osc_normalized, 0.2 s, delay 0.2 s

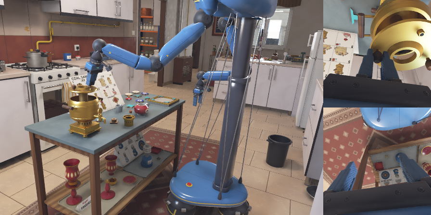R 208 -188 801, 5 0 -100, 0 100 0, 94. L 555 609 1037, 35 2 -94, -3 100 1, 20. Base. Camera -482 1566 1330, 48 -82 -30, -86 -52 5

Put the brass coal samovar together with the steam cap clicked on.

[0.000, 0.000, 0.000, 0.000, 0.000, 0.000, -1.00, 0.001, 0.000, -0.032, 0.000, 0.000, 0.000, 0.80, 0.000, 0.000, 0.000]
